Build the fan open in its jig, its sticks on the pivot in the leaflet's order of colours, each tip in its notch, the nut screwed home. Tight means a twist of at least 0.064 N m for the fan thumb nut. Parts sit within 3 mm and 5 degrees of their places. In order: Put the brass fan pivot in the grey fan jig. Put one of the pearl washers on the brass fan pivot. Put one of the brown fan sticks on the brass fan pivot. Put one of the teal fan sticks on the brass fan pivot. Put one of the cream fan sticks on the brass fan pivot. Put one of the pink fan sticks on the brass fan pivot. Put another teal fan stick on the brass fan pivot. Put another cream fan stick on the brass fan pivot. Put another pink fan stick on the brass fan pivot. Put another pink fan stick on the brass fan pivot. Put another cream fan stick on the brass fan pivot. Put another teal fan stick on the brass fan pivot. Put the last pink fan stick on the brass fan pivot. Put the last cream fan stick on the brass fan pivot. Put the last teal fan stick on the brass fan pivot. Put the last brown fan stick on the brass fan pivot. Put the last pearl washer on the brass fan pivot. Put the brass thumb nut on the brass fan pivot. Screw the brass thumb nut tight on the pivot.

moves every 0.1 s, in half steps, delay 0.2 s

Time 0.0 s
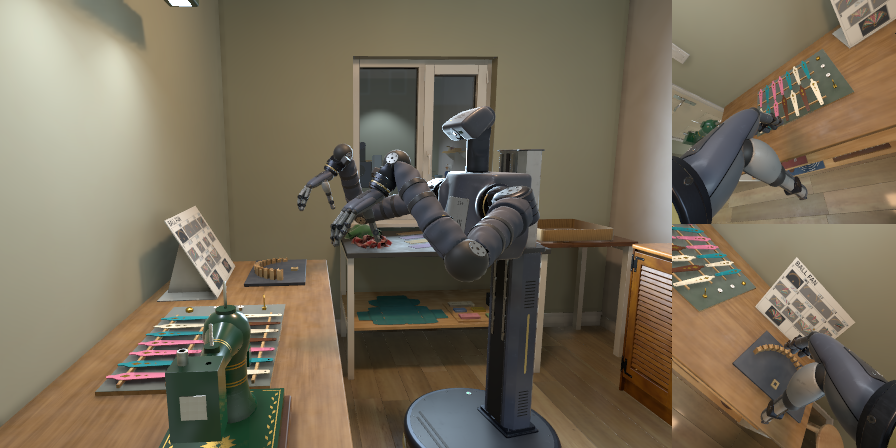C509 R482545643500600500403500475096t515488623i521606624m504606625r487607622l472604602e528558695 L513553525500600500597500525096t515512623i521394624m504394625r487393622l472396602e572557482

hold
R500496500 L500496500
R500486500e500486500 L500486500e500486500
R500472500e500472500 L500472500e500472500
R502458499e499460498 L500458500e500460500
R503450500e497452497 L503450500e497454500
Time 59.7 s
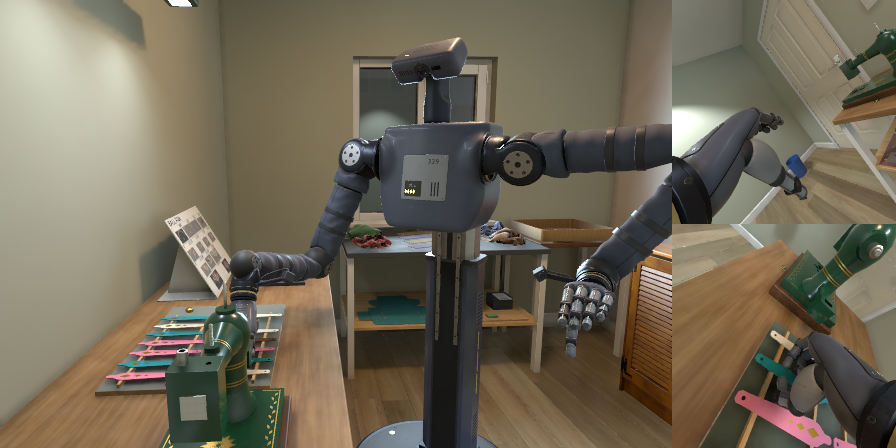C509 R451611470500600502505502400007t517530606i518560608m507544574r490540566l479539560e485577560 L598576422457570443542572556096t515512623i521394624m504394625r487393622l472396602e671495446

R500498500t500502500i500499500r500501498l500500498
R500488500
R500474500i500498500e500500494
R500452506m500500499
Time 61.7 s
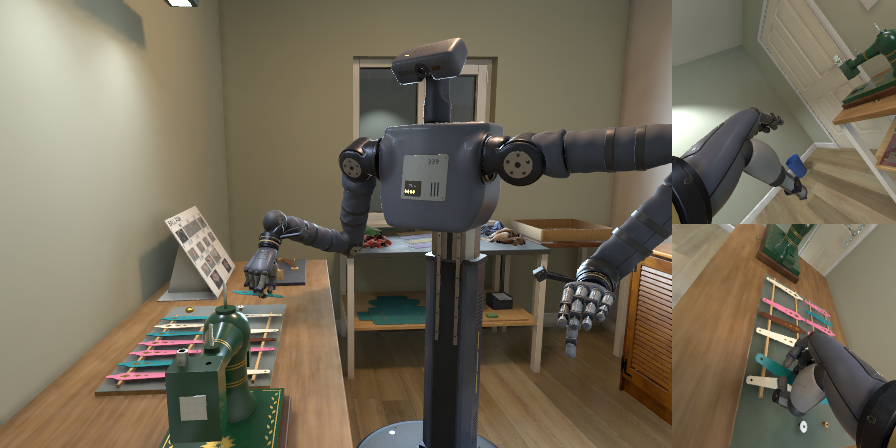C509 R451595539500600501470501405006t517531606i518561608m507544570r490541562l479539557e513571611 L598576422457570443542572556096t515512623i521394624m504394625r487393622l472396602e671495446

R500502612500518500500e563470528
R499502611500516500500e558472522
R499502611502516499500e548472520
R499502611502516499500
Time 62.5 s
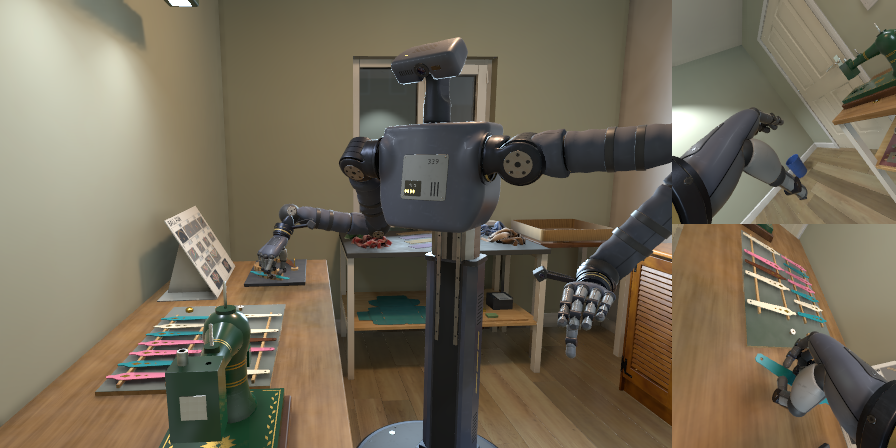C509 R450596588500600501447501415006t517531606i518561608m507544570r490541562l479539557e537558624 L598576422457570443542572556096t515512623i521394624m504394625r487393622l472396602e671495446

R499502611500516500500
R499500611500516500500
R499500611502516499500
R499500611502516499500
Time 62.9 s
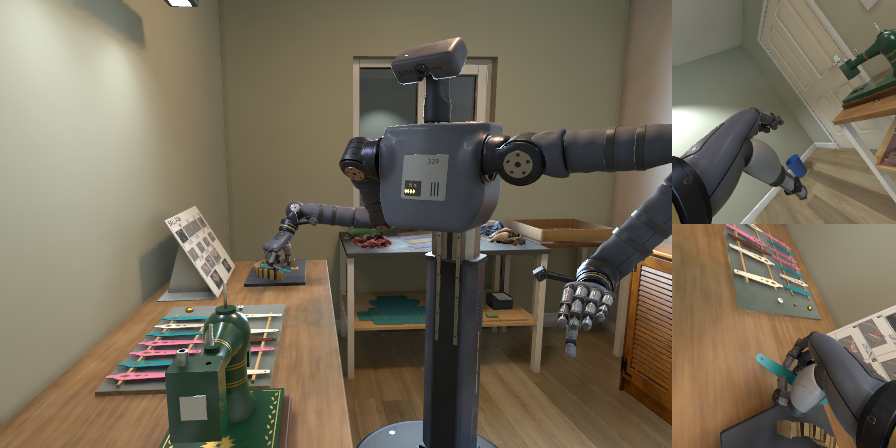C509 R450596609501600501439501421006t517531606i518561608m507544570r490541562l479539557e541553627 L598576422457570443542572556096t515512623i521394624m504394625r487393622l472396602e671495446

R499502611501516502500e485494510
R499502611501516502500e474510501
R500502609502516499500e467504507
R500502609502518499500e466488518
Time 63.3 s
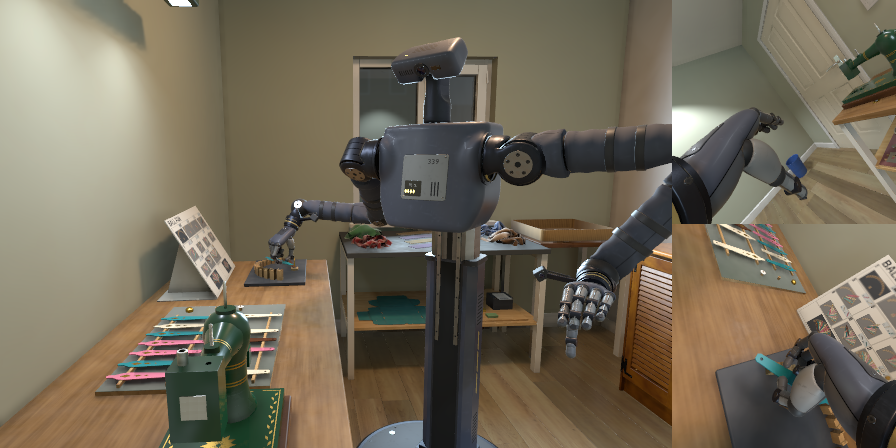C509 R450596637501600500428501430006t517531606i518561608m507544570r490541562l479539557e539550630 L598576422457570443542572556096t515512623i521394624m504394625r487393622l472396602e671495446

R499500608502516499500
R499500598503514500500
R498500585503512500500
R498500559502510499500
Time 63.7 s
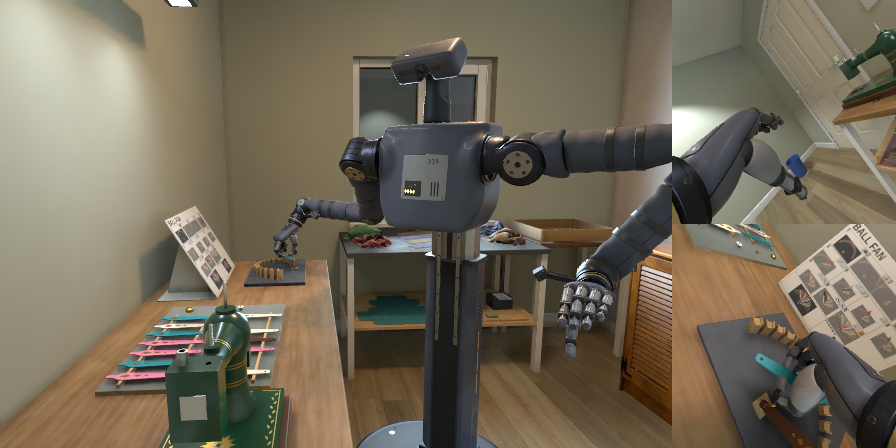C509 R450597660501600500420501440006t517531606i518561608m507544570r490541562l479539557e531548633 L598576422457570443542572556096t515512623i521394624m504394625r487393622l472396602e671495446

R500500534
R500500516503502500500
hold
hold
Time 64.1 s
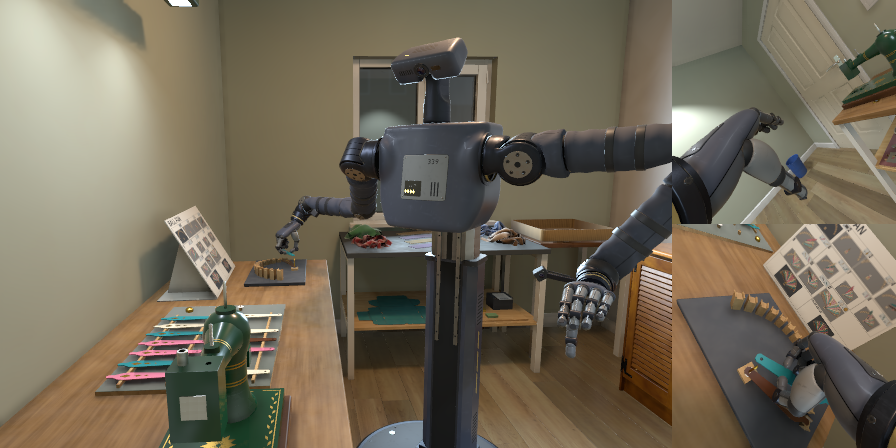C509 R450597674502600500416501445006t517531606i518561608m507544570r490541562l479539557e524544637 L598576422457570443542572556096t515512623i521394624m504394625r487393622l472396602e671495446

hold
R503504500498500501500
R504508502496500501500
R504510502
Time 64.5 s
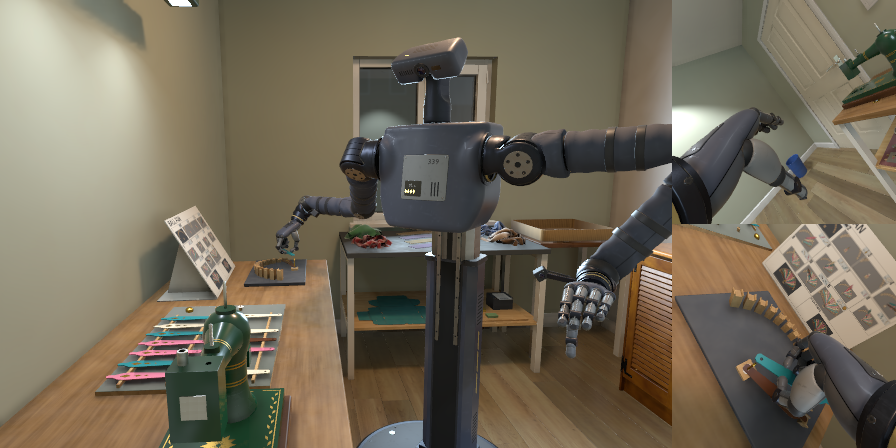C509 R450597675501600501416502446006t517531606i518561608m507544570r490541562l479539557e524544637 L598576422457570443542572556096t515512623i521394624m504394625r487393622l472396602e671495446

R504508502497498500500
R503508500
R500506500
R500506500
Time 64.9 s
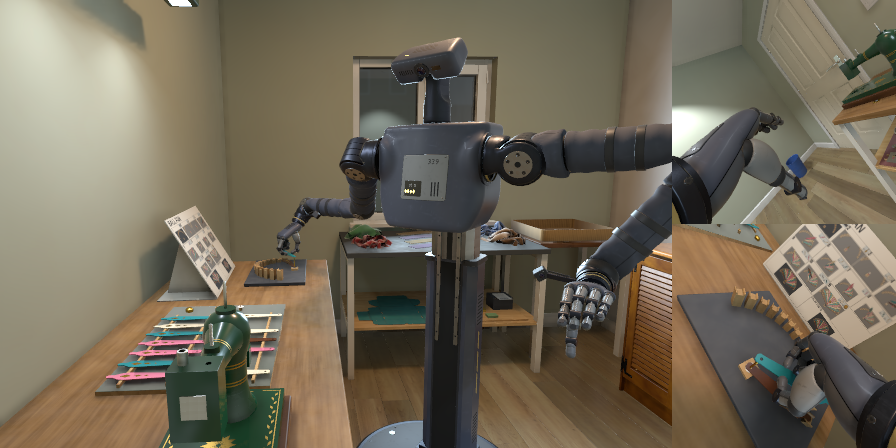C509 R451598675501600498416500445006t517531606i518561608m507544570r490541562l479539557e524544637 L598576422457570443542572556096t515512623i521394624m504394625r487393622l472396602e671495446

R500508500
R500508500
R500506500
R500506500
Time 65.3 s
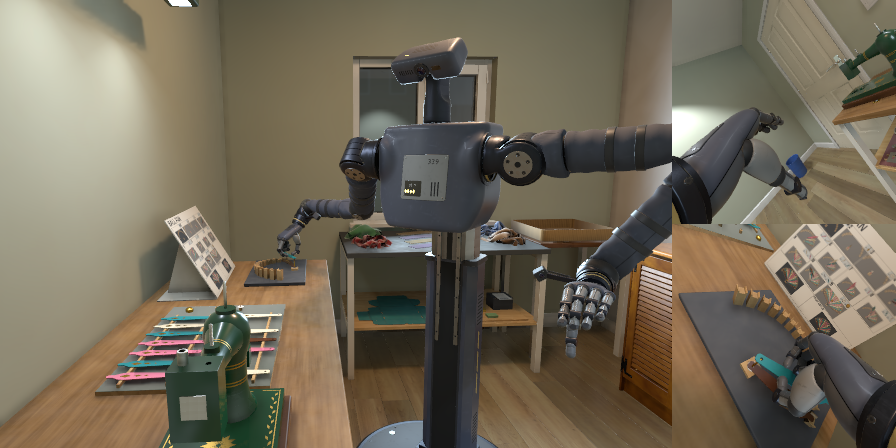C509 R451600675501600498416500445006t517531606i518561608m507544570r490541562l479539557e523545636 L598576422457570443542572556096t515512623i521394624m504394625r487393622l472396602e671495446

R500506500
R500508500
R500508500
R500508500
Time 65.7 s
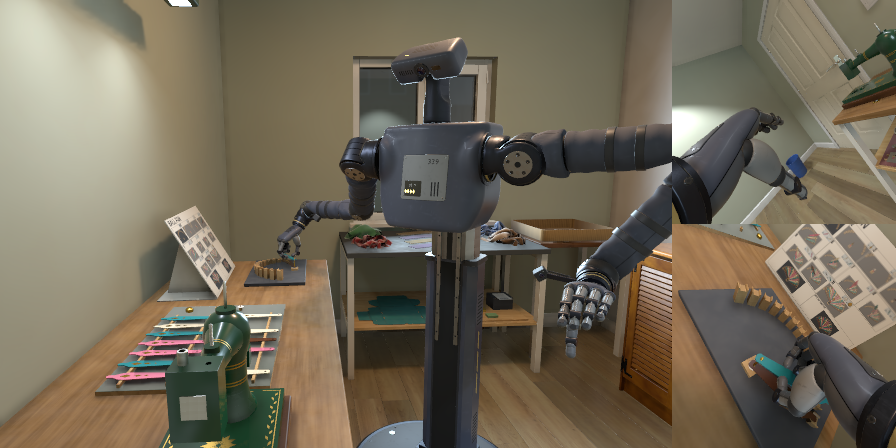C509 R451601675501600498416500445006t517531606i518561608m507544570r490541562l479539557e523545636 L598576422457570443542572556096t515512623i521394624m504394625r487393622l472396602e671495446

R500506500
hold
hold
hold
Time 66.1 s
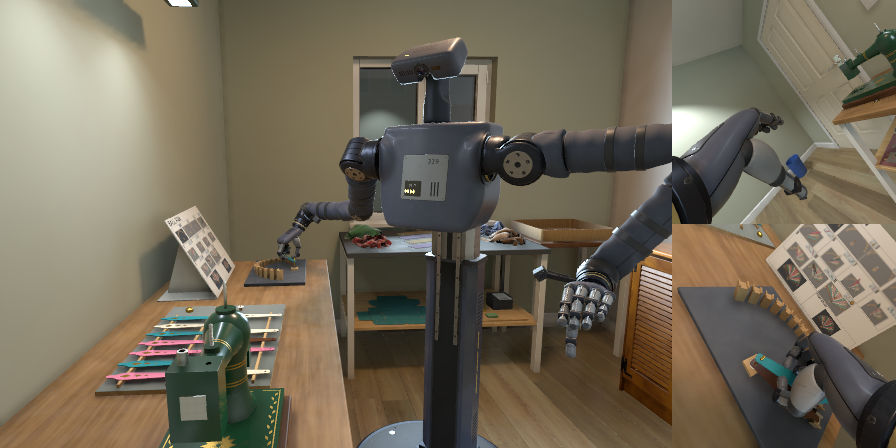C509 R451603675501600498416500445006t517531606i518561608m507544570r490541562l479539557e522546636 L598576422457570443542572556096t515512623i521394624m504394625r487393622l472396602e671495446

R500510500
R500522500
R499526498
R500522500
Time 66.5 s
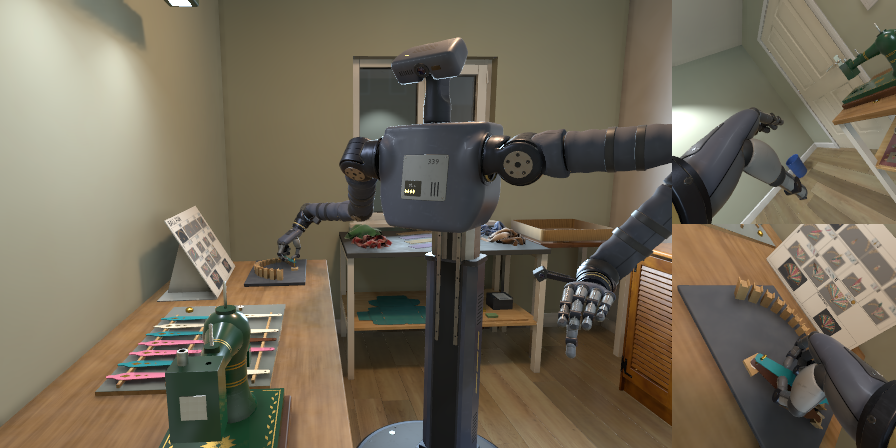C509 R451605675501600498416500445006t517531606i518561608m507544570r490541562l479539557e522546636 L599576422457570443542572556096t515512623i521394624m504394625r487393622l472396602e671495446

R500514500
hold
hold
hold
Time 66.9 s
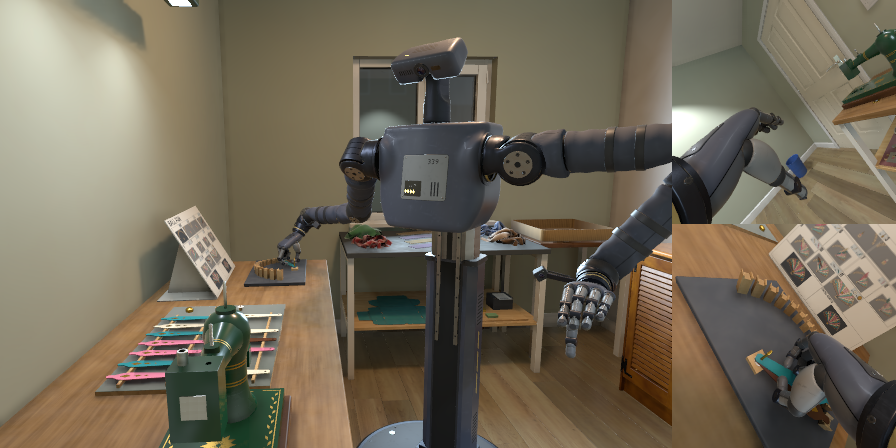C509 R451609675501600498416500445006t517531606i518561608m507544570r490541562l479539557e520547635 L598576422457570443542572556096t515512623i521394624m504394625r487393622l472396602e671495446

hold
Ri500499499
Ri500499500
Rt500498500i500502500
Rt500496501i500503500
Rt500495501i500504500
Rt499493501i499507500m500500501r500500501l500500501
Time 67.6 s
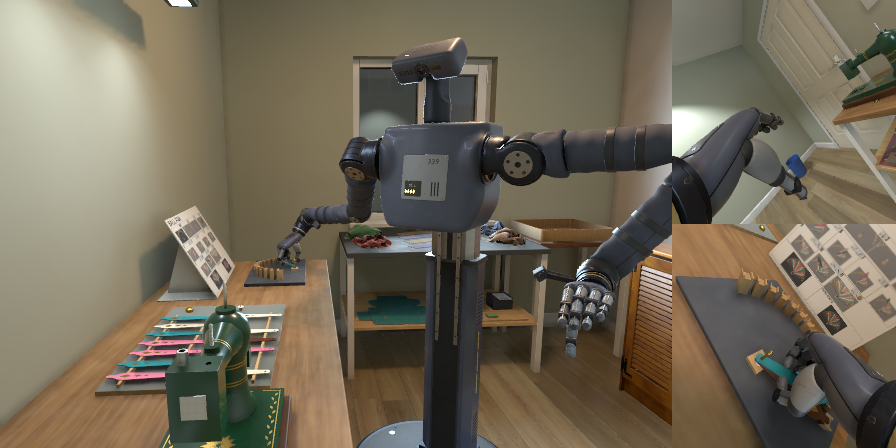C509 R451609675501600498416500445006t517531606i518561608m507544570r490541562l479539557e520547635 L598576422457570443542572556096t515512623i521394624m504394625r487393622l472396602e671495446

Rt499493501m500500502r500500502l500500502
Rt499494500m500500503
Ri500501499r500500502
Rm500500502l501500501
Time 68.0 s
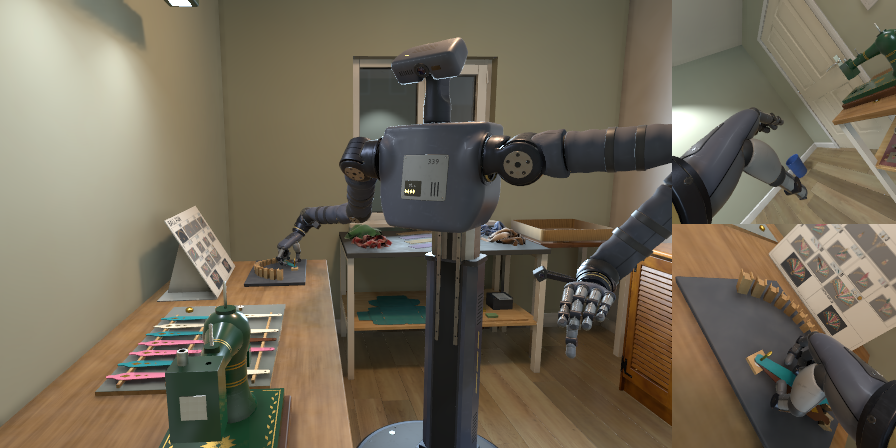C509 R451609675501600498416500445016t517524607i517568608m507544571r490541563l478539558e520547635 L598576422457570443542572556096t515512623i521394624m504394625r487393622l472396602e671495446

Rt500499500
Rr500499501
R500494500t501500500
R500482500t501501500
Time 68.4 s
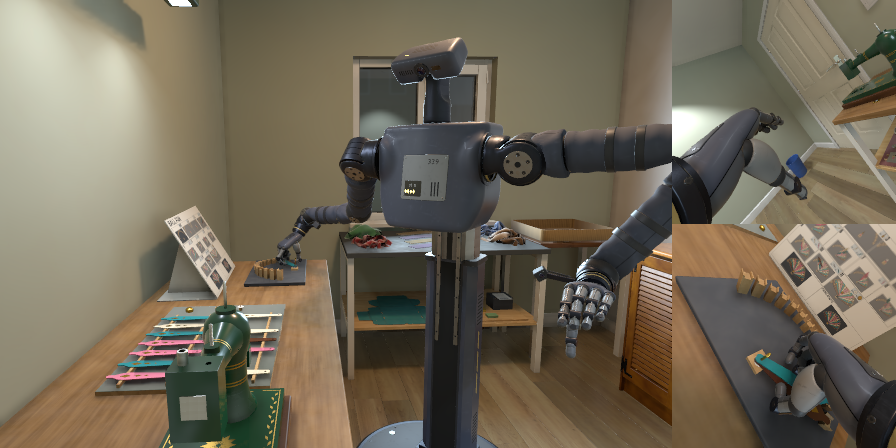C509 R451609675501600498416500445020t516521606i517569607m507544574r490541565l479539559e520547635 L598576422457570443542572556096t515512623i521394624m504394625r487393622l472396602e671495446

R500462500t501503500
R502440499t500503500
R501440476500494500500
R497460434500486500500
